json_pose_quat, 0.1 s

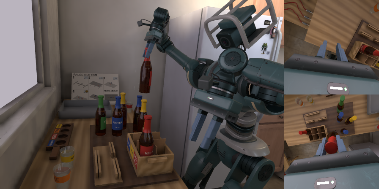R 396 -204 1275, 31 2 -95, 3 -100 -1, 30. L 404 329 1084, 34 6 -94, 20 -98 1, 30. Base. Camera 670 688 1291, -28 -93 -23, -96 27 6
{"right": {"position": [0.396, -0.204, 1.275], "rotation": [0.008, -0.987, -0.014, -0.157], "gripper": 0.030}, "left": {"position": [0.404, 0.329, 1.084], "rotation": [0.011, -0.980, -0.100, -0.173], "gripper": 0.030}, "base": [0.000, 0.000, 0.000]}

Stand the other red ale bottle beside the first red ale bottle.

{"right": {"position": [0.395, -0.148, 1.269], "rotation": [0.020, -0.984, -0.082, -0.157], "gripper": 0.001}, "left": {"rotation": [0.010, -0.980, -0.100, -0.173]}}
